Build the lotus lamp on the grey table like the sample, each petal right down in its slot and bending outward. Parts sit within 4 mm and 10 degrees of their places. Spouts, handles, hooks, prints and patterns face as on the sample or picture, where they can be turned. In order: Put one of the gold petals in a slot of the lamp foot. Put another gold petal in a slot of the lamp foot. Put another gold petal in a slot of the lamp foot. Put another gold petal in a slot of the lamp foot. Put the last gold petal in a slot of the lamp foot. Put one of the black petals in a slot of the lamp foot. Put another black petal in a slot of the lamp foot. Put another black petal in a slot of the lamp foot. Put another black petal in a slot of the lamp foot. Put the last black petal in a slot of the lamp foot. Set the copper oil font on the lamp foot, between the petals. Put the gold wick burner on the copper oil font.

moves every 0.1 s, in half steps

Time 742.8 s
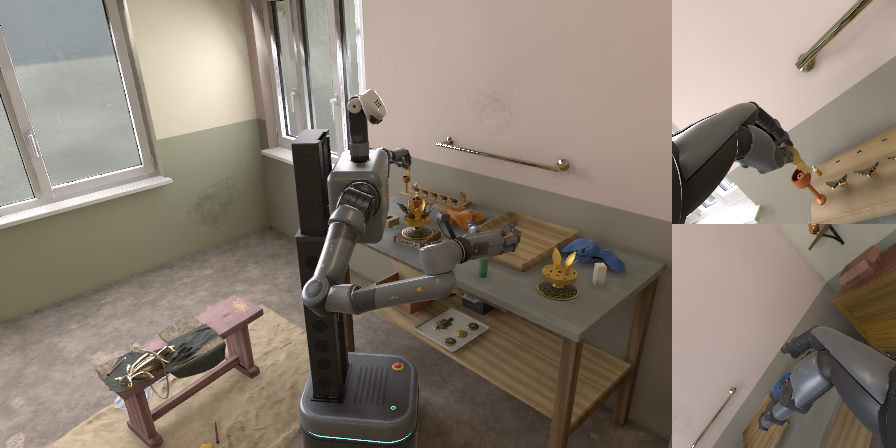C523 R592638549538507592592501461096t517490623i528600625m506605625r482604621e478679542 L573683831534581547447558438000t517459623i524443624m506446624r487458557e500702730

hold
R498500499 L501500498
hold
hold
hold
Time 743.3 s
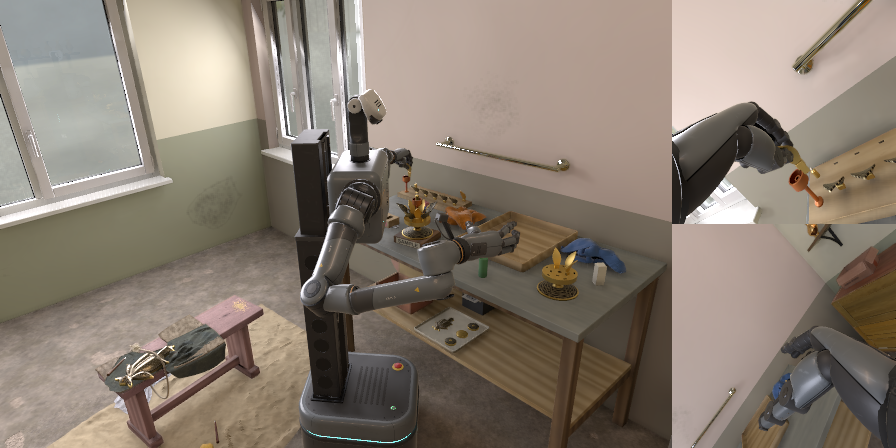C523 R591638548539507592592501461096t517490623i528600625m506605625r482604621e477679542 L574683831534581547447558438000t517459623i524443624m506446624r487458557e501702730

L510500492501504502500
L523500486503510503500
L545500471505518505500
L567504458508524508500
L586502445510530509500e509500511
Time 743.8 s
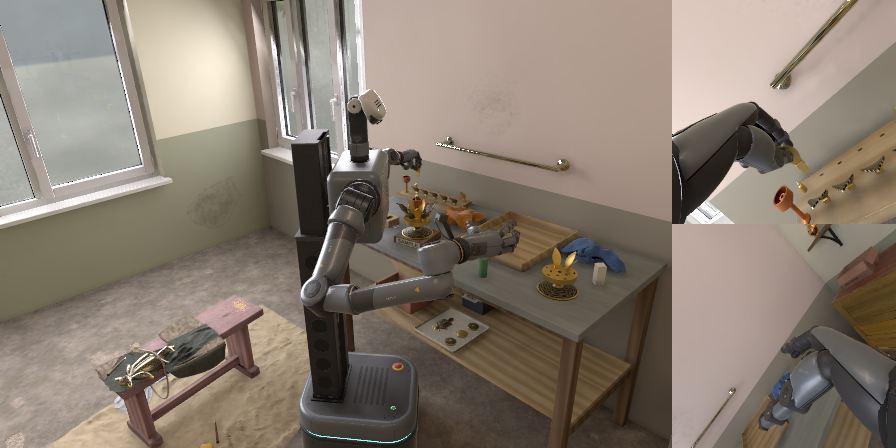C523 R591638549539507592592501461096t517490623i528600625m506605625r482604621e477679542 L586684823537581546435558450000t517459623i524443624m506446624r487458557e502702731

L595500435512532508500e510498515
L594496429516534509500e512498516
L594490424516534509500t504476489i499513495m500512494r500499499e516498517
L590484421517534507500e519496520
L587480418519536505500e521496522
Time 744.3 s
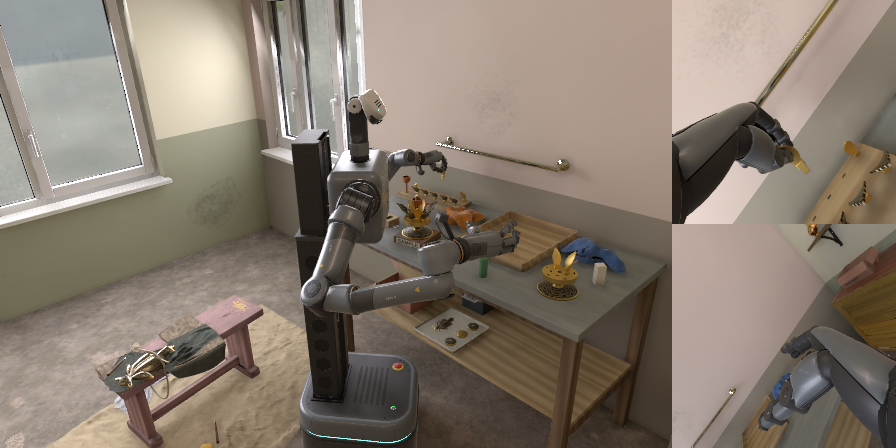C523 R591638549539507592592501461096t517490623i528600625m506605625r482604621e478679542 L612682804545577545420557482000t517459623i524444624m506446624r486457556e506701736

L582476415522536504500e523496523
L578472412522534502500e525494523
L573468408522532502500e526492526
L569464407525532501500e530490527
L566460404527532499500e534490528
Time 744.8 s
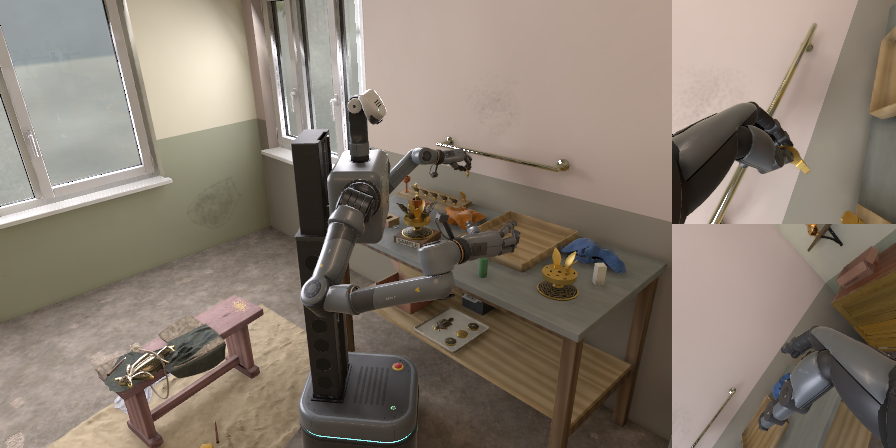C523 R591638549539507592592501461096t517490623i528600625m506605625r482604621e478679542 L633673779557568546418554520000t517459623i524444624m506446624r486457556e513699742

L560460404525530499500e536488529
L554456401526530497500
L550454402528530495500
L546452401530530496500
L543450398531530494500e549476532
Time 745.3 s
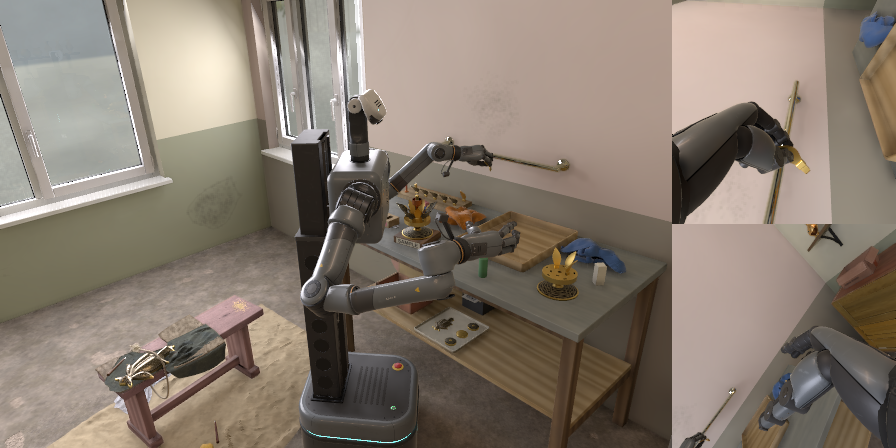C523 R591638549539507592592501461096t517490623i528600625m506605625r482604621e478679542 L648661752571554545430546555000t517459623i524444624m506446624r486457556e525696749

L536450398531528492500e549472532
L533448397531528492500e553472527
L527446395532528490500e558470524
L522446396532526488500e560466523
L519446395532526488500e563464519
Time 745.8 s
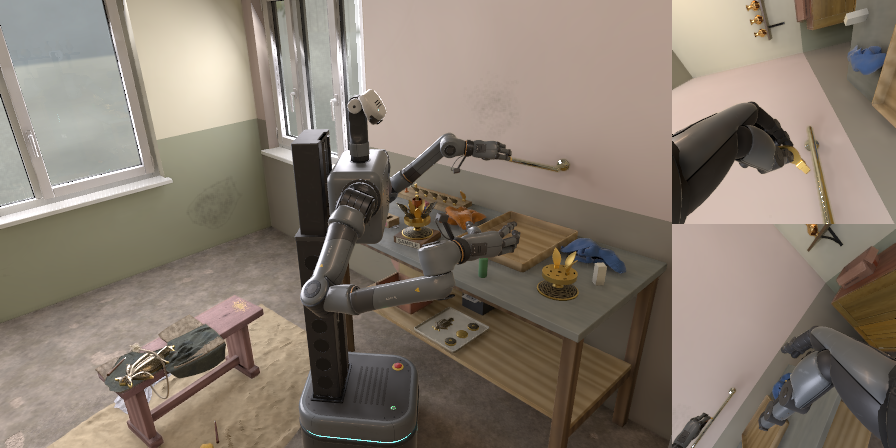C523 R591638549539507592592501461096t517490623i528600625m506605625r482604621e477679542 L656646724585534540450529582000t517459623i524444624m506446624r486457556e540688757

L515446394533526486500e567460514
L511446393533526486500e565456512
L506446394535526485500e568452508
L501446392536524483500e567450504
L496450393536524481500e567448498
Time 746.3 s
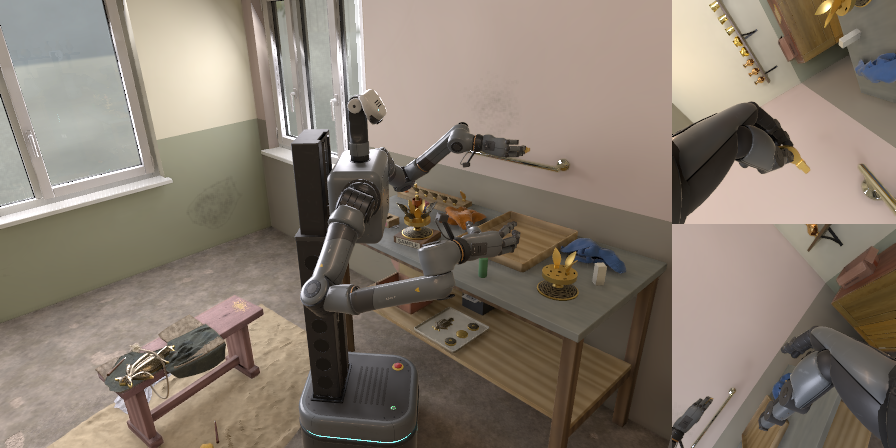C523 R591638549539507592592501461096t517490623i528600625m506605625r482604621e477679542 L659633698595513528471508595000t517459623i524444624m506446624r486457556e558676759

L492448392537524479500e569446492
L489452395536522481500e568448488
L490462416530518483500e554456486
L493474444520514489500
L495486472510508494500
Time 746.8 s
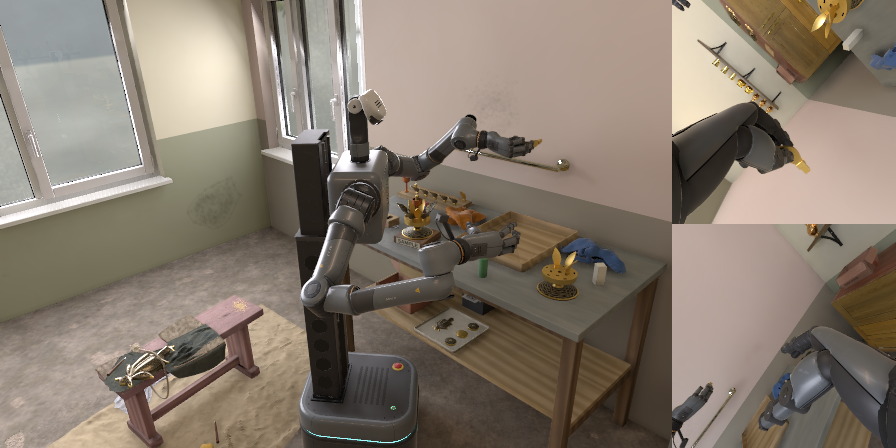C523 R591638548539506592592501461096t517490623i528600625m506605625r482604621e477679542 L657620672599491512487481597000t517459623i524444624m506446624r486457556e574664756

hold
hold
hold
L494490478506506493500
L487478451516512488500
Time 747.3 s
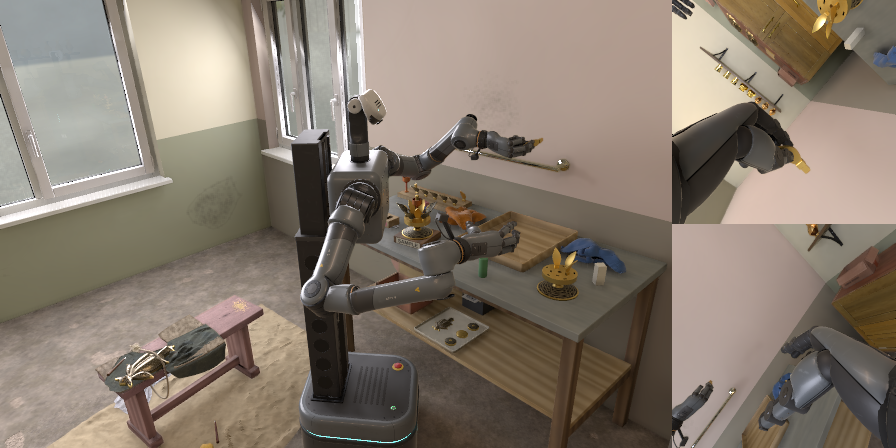C523 R591638549539507592592501461096t517490623i528600625m506605625r482604621e478679542 L656619669599488508490478597000t517459623i524444624m506446624r486457556e575663755

L477466417530518481500
R499500498 L470460392540522474500e558448462
L463460384544522469500e560444454
L460464387544522469500e556446447
L459470393543522466500e548450445
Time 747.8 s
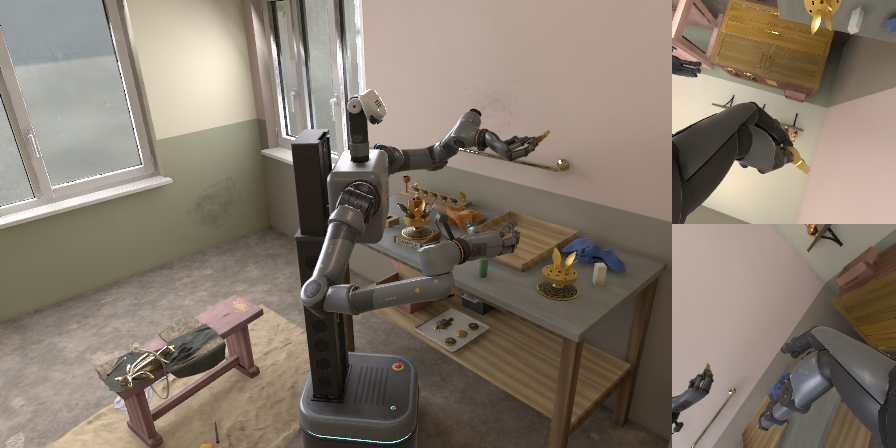C523 R591638548539507592592501461096t517490623i528600625m506605625r482604621e477679542 L647608639592465481497445583000t517459623i524444624m506446624r486457556e590650744

L456476397543522466500e542448445
L454482402543520466500
R500500500 L453486406543520464500
L452492412543520464500
L451498416541520464500
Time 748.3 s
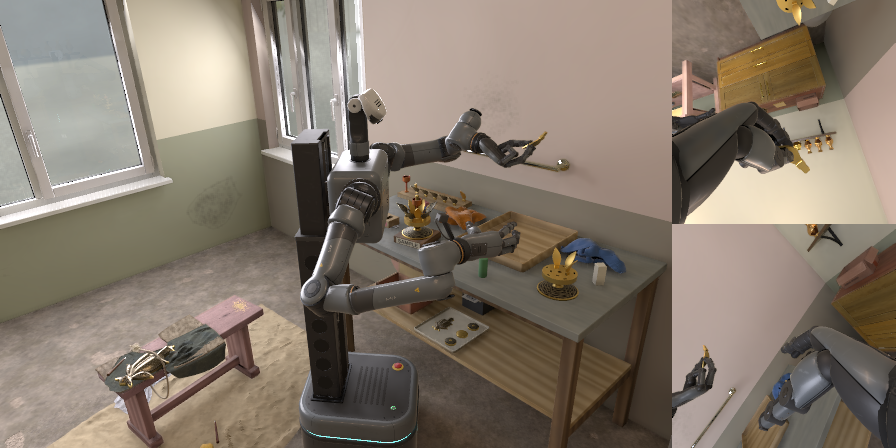C523 R591638548539507592592501461096t517490623i528600625m506605625r482604621e477678542 L634604612571452448487419556000t517459623i524443624m506446624r486457556e600638730

L453504421541518464500
L454510425542518462500
L457516432542518462500e508456463
L457520436539518463500e506458464
L460526443540518461500e503462466
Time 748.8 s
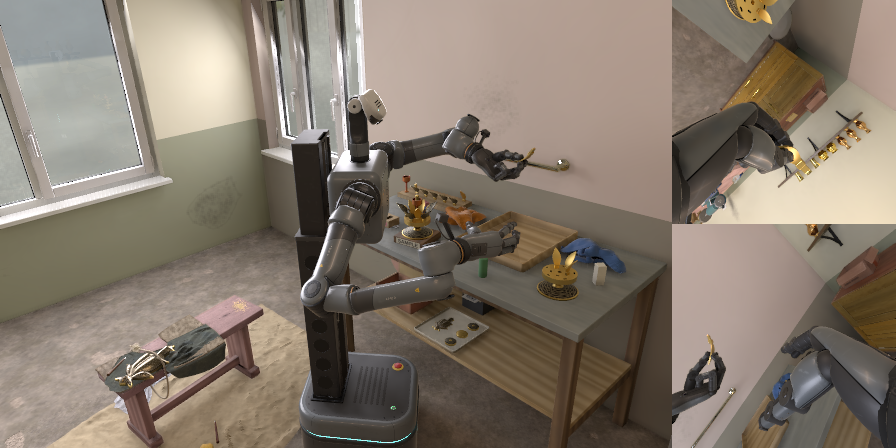C523 R591638548539507592592501461096t517490623i528600625m506605625r482604621e478679542 L622608592544457421463411527000t517459623i524443624m506446624r486457556e603627717

L462532448540516461500i499514494
L468536452540516461500
L470538457542516462500
L477542465542516462500
L481546470540516461500
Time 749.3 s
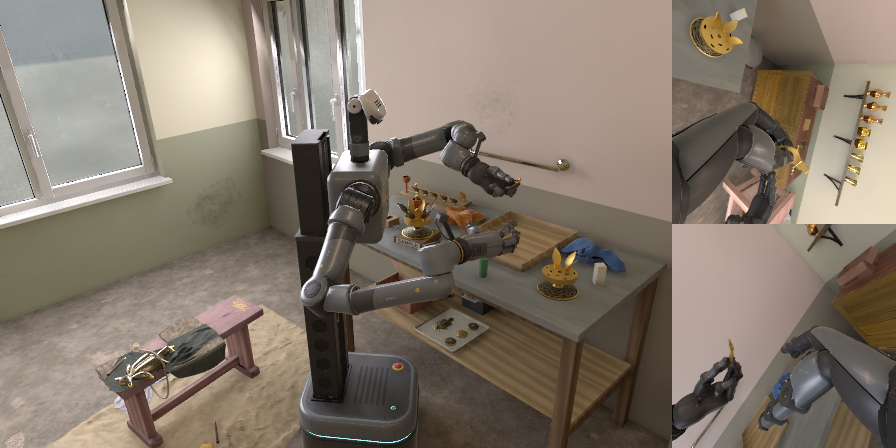C523 R591638548539506592592501461096t517490623i528600625m506605625r482604621e478679542 L614618580521478405437423504000t517459623i524444624m506446624r486457556e603618708

L486550475540516459500
L489552480540516459500
L495554486540514461500
L503558490540514461500e491468481
L509558498542514462500e491470487
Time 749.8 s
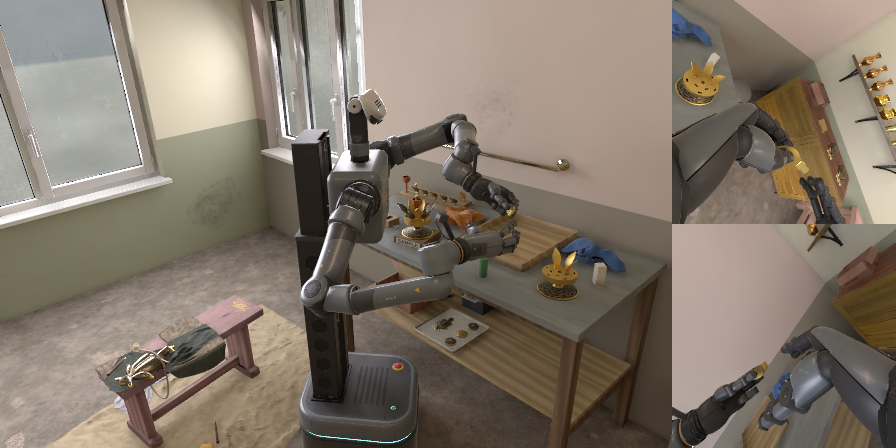C523 R591638548539507592592501461096t517490623i528600625m506605625r482604621e478679542 L611636574504514401411456490000t517459623i524444624m506446624r486457556e602611703

L513556504542512462500
L518558509542512462500
L525558513542514462500
L534556520542512462500
L540554528544512462500
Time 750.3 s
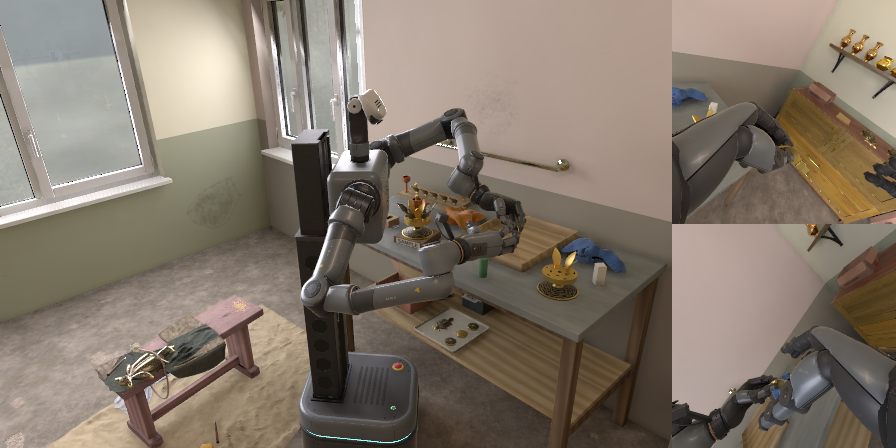C523 R591638548539507592592501461096t517490623i528600625m506605625r482604621e478679542 L618653578505551414401495491000t517459623i524444624m506446624r486457556e600606700

L545552533544510462500
L550548539544510462500
L556546545546510463500
L563540551545508465500e488474497
L568534554546508467500
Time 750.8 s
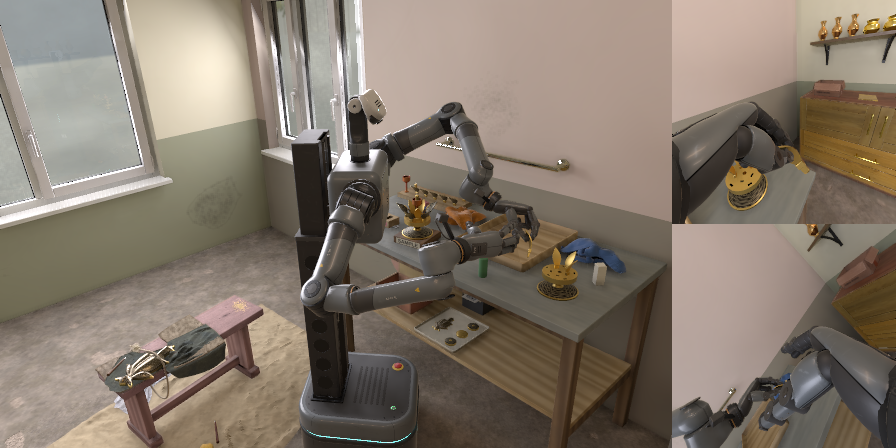C523 R591638548539507592592501461096t517490623i528600625m506605625r482604621e478679542 L632665589519576437404527503000t517459623i524444624m506446624r486457556e597601700

L571532559547508465500
L575528566547506465500
L575524568546504467500
L569528565543504472500
L559536556535502477500
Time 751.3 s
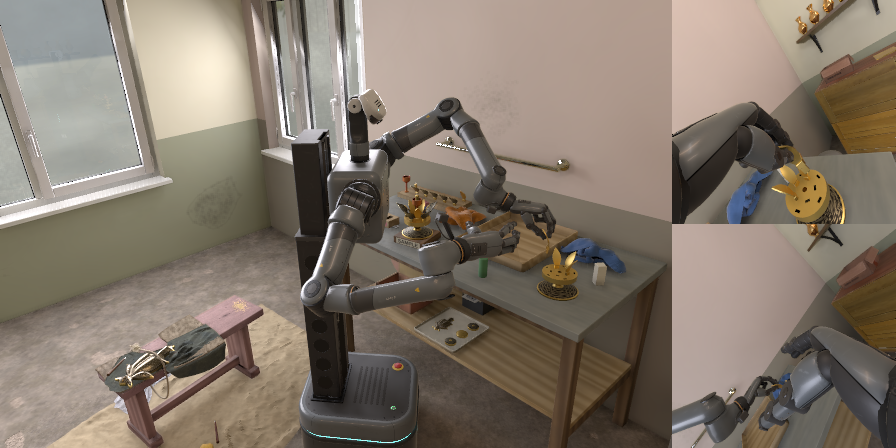C523 R591638548539507592592501461096t517490623i528600625m506605625r482604621e477679542 L654675609543587475417549527000t517459623i524444624m506446624r486457556e596597700

L543554539525502484500
L527568524515500490500
L511570513508500494500
L503560505
L499542502
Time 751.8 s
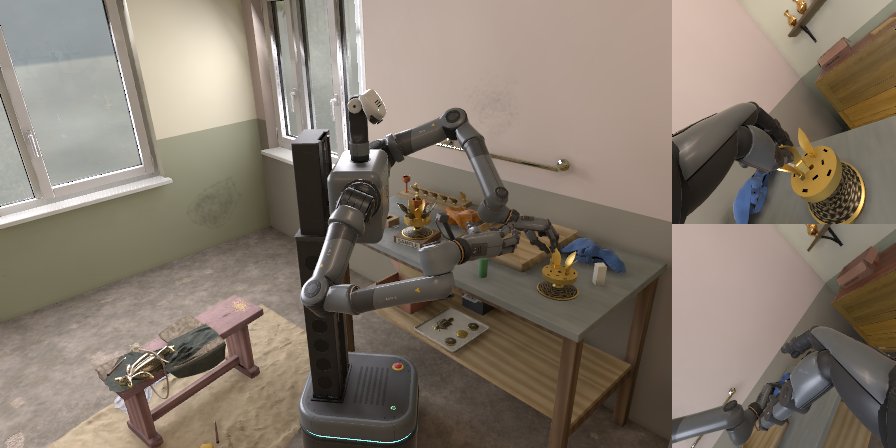C523 R591638548539507592592501461096t517490623i528600625m506605625r482604621e477679542 L659692614549586484421551533000t517459623i524444624m506446624r486457556e599605696

L498524499
hold
Lt503477490
hold
hold
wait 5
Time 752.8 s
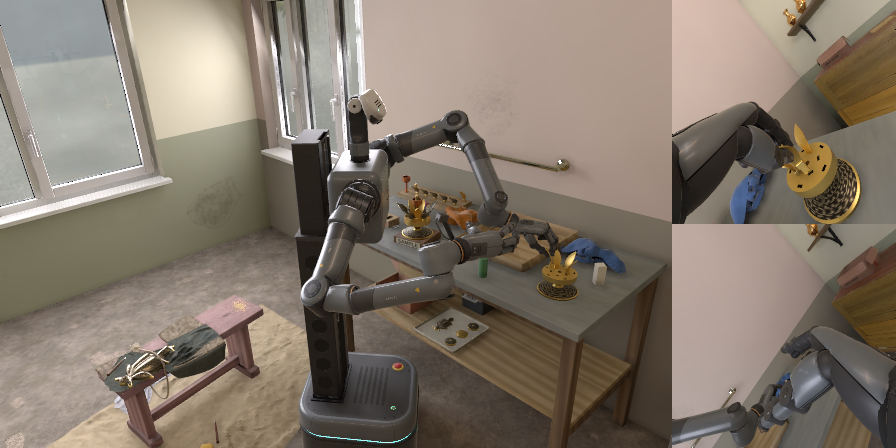C523 R591638548539507592592501461096t517490623i528600625m506605625r482604621e477679542 L659694613549586483421551533000t517459623i524444624m506446624r486457556e600608695

L499502502501502496500
L498504501501506490500e500502494
L496506499499506489500
L497504497
L500506500
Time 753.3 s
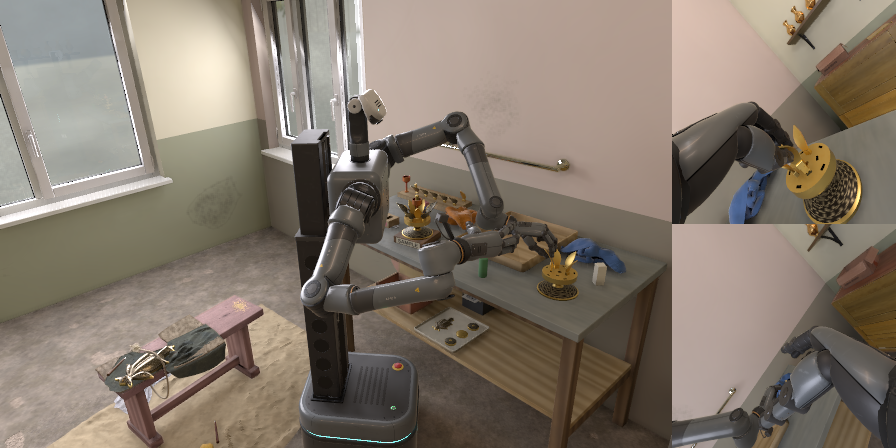C523 R591638548539506592592501461096t517490623i528600625m506605625r482604621e478679542 L659695613553583482425556535000t517459623i524444624m506446624r486457556e600608694

L502508501
L502510501
L500510500500502500500
L500510500
L499510502
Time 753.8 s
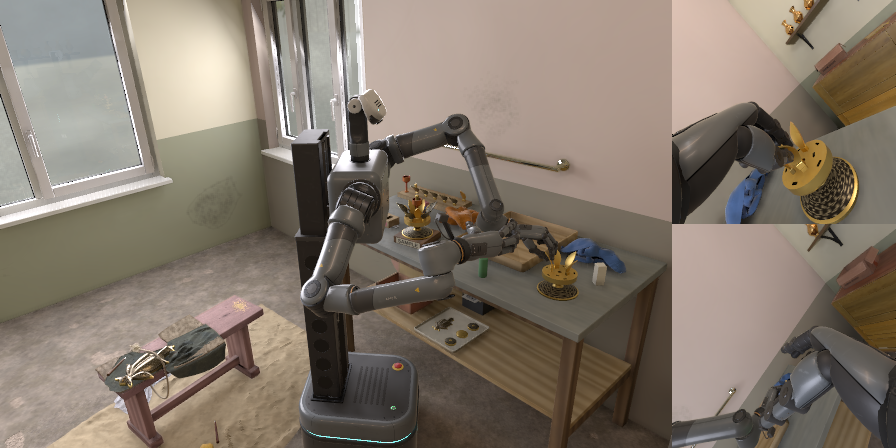C523 R591638548539507592592501461096t517490623i528600625m506605625r482604621e478679542 L659698613553583481425556536000t517459623i524444624m506446624r486457556e601610694

L499510502
L500510500
L500508500
hold
L500504500
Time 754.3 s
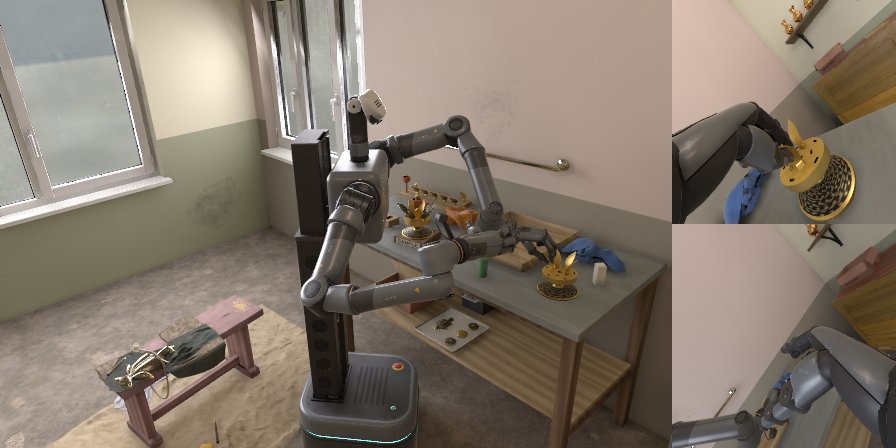C523 R591638548539507592592501461096t517490623i528600625m506605625r482604621e478679542 L659699613553583481425556536000t517459623i524444624m506446624r486457556e601612693

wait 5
Lt501488495i499507497m500506497
L502502501t500499500i500501500m500501500
Lt500501500i500499500m500499500
Lt500501500i500498500m500498500
L500502500t500501500i500498500m500498500
Lt500502500i500497500m500497500
Lt500510499i501492500m500492500r500501504
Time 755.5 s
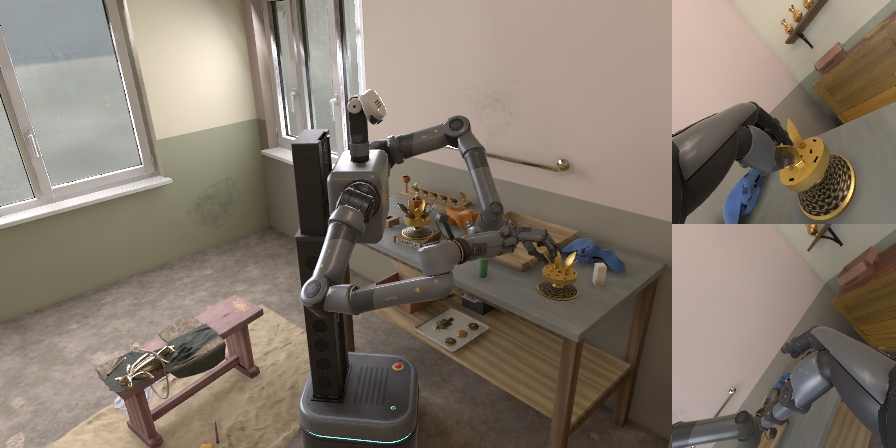C523 R591638548539507592592501461096t517490623i528600625m506605625r482604621e478679542 L659699613553583481425556536004t517462624i525441624m506443625r486457556e601612693

Lt500512500i501490500m500490500r500503506
Lt500509500i501493500r500502507
Li500498500r500501506
L500498500r500500504
L498494501r500500503
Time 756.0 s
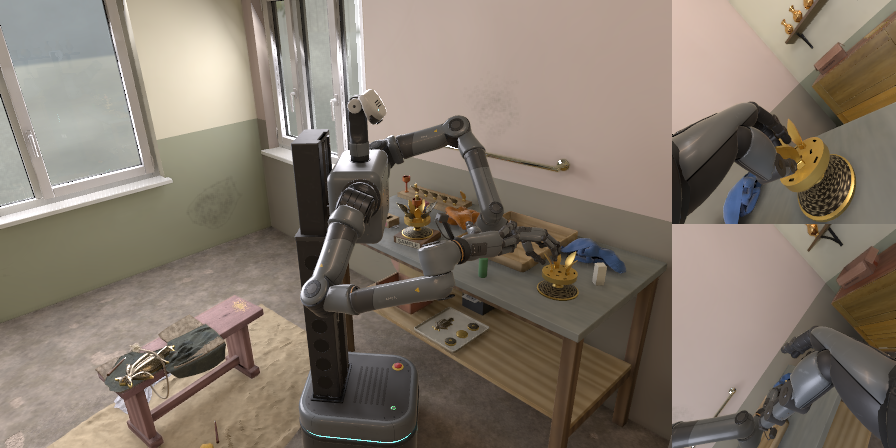C523 R591638548539507592592501461096t517490623i528600625m506605625r482604621e478679542 L659699613553583481425556536024t517473624i525433624m506433625r487460565e601612693

L493488502
L489480503
L484472506
L481464507
L479458507
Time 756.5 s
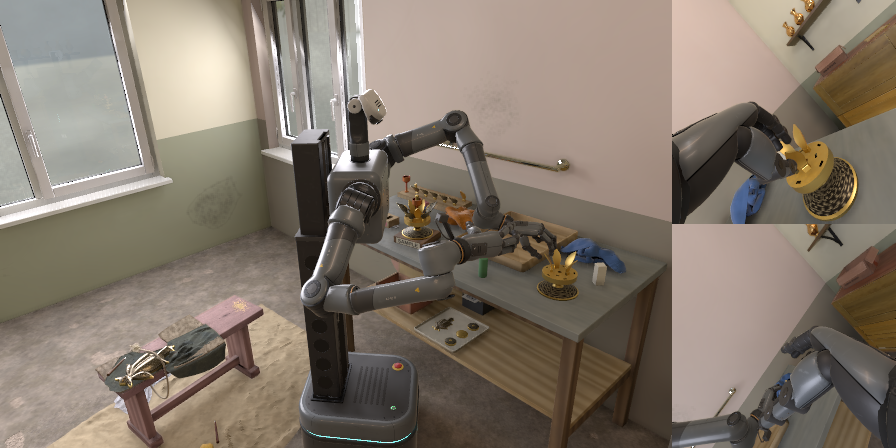C523 R591638548539507592592501461096t517490623i528600625m506605625r482604621e478679542 L656693614553583481425556536024t516473624i525433624m506433625r487460566e600607696

L482458505
L488462505
L495470503
L498480501
L500488500
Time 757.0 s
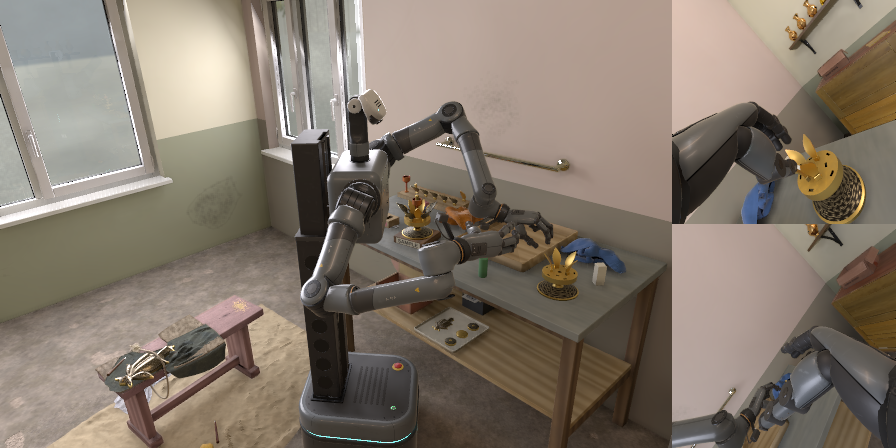C523 R591638548539506592592501461096t517490623i528600625m506605625r482604621e478679542 L653684615553583481425556536024t516473624i525433624m506433625r487460566e597600699

L500496500
hold
hold
B500500495
B500500481
L499500498 B500500462
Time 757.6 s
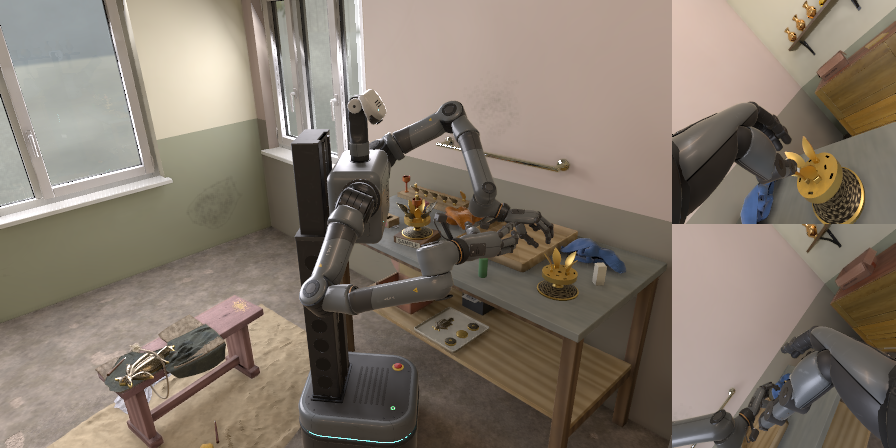C523 R589638547540507591591501459096t517490623i528600625m506605625r482604621e476679543 L652684613553583480426556537024t516473624i525433624m506433625r487460566e598600698

R497500497 B500500446
B500500438
R497500497 L499498498 B500500439
B500500448
L501500502 B500500462
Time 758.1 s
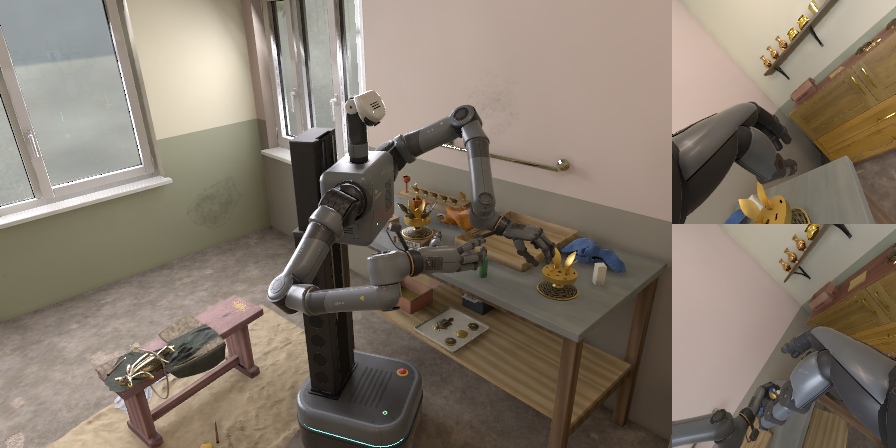C523 R564638530559506581581501441096t517490623i528600625m506605625r482604621e453679550 L640683581547583470435556552024t516473624i525433624m506433625r487460566e605600676

B500500481
R503500503 L503500503
R505500504 L503500505
hold
hold
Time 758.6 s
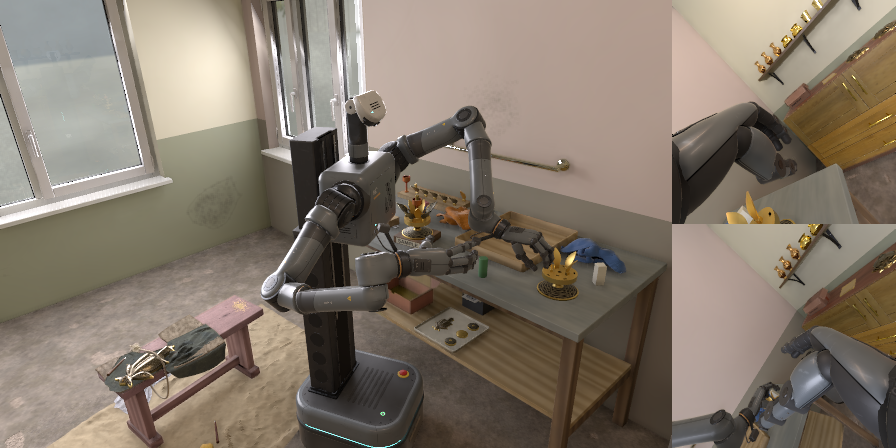C523 R561638529561507579579501439096t517490623i528600625m506605625r482604621e449679552 L638683577546583468437556554024t516473624i525433624m506433625r487460566e605600673

hold
hold
hold
L493500494496500505500
L481498485491498510500
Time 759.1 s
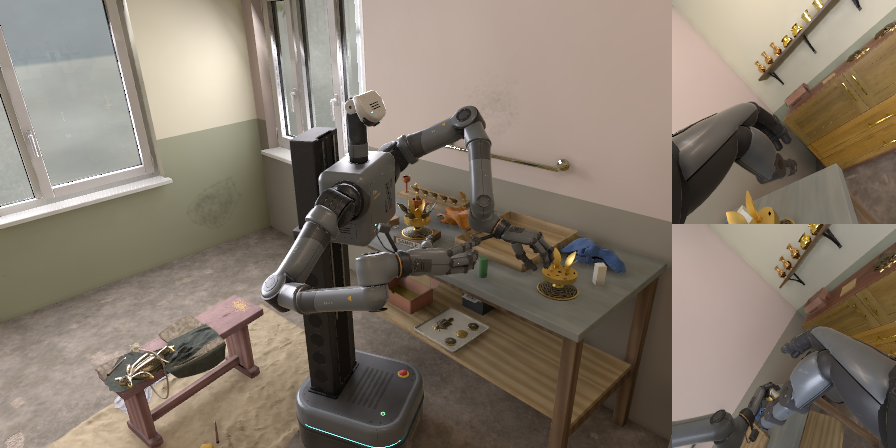C523 R561638528561507579579501439096t517490623i528600625m506605625r482604621e450679552 L638683577546583468437556554024t516473624i525433624m506433625r487460566e605600673

L466494472485498519500
L452490462478500527500
L444488454471500536500
L441486451468498541500
L441480451469496543500
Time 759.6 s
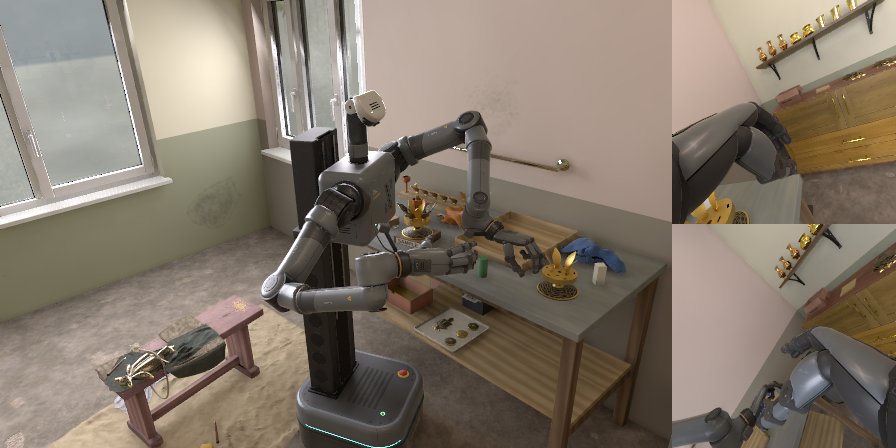C523 R561638528561507579579501439096t517490623i528600625m506605625r482604621e450679552 L624681565523583449422547541024t516473624i525433624m506433625r487460566e607604672

L441476451469496545500
L445472452469496545500
L448468455471496546500e505520495
L453464458471496546500e505520495
L455464461473494546500e507522498
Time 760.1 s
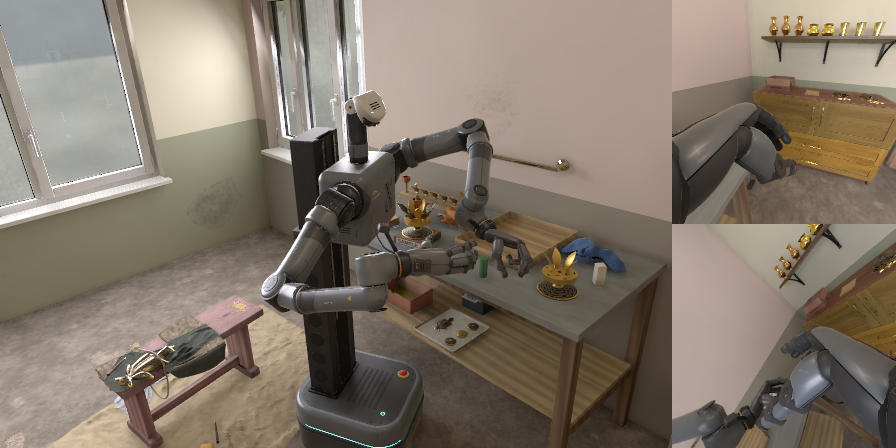C523 R561638528561507579579501439096t517490623i528600625m506605625r482604621e449679552 L609672552493569428406519528024t516473624i525433624m506433625r487460566e609610671

L460460464473492546500
R502500501 L466456466475490547500
L469454469477490547500
L473450470477490546500
L478448473477488546500
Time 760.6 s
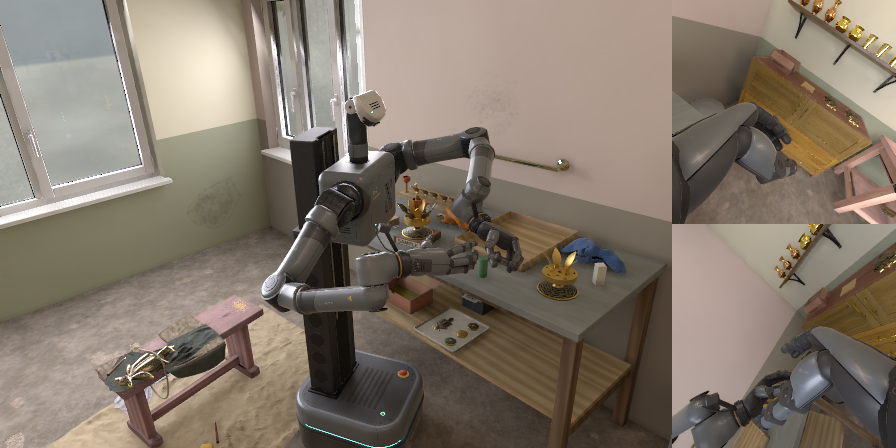C523 R561638528561507579579501439096t517490623i528600625m506605625r482604621e450679552 L599659542475542413403482519024t516473624i525433624m506433625r487460566e611617670

L486446477478486548500
L491444481480484549500
R498500501 L494442484481482547500
L499442487481482545500e499506496
L505442491481480545500e499504496
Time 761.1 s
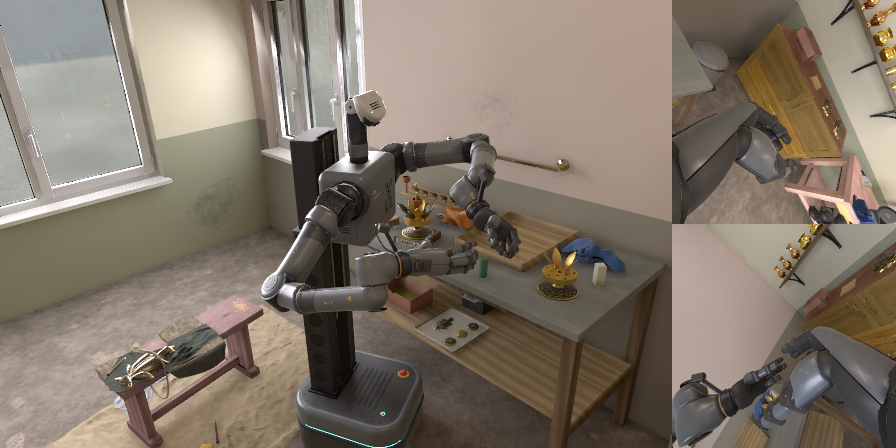C523 R561638528561507579579501439096t517490623i528600625m506605625r482604621e449679552 L596645537476516404416448512024t516473624i525433624m506433625r487460566e611621668

L510440494483478545500e499504496
L515442498483478545500e499504496
L520442501484476543500
L526442505484474541500
L529444508484474541500
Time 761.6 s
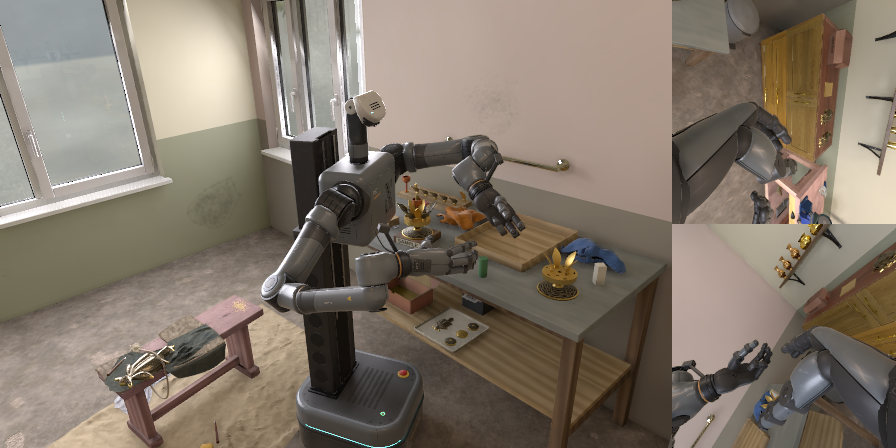C523 R561638528561507579579501439096t517490623i528600625m506605625r482604621e449679552 L601628536495494400442419508024t516473624i525433624m506433625r487460566e611621667

L534446511483474539500
L539448515483472539500
L543450518483470539500
L544454520484470537500
L547456523482470536500
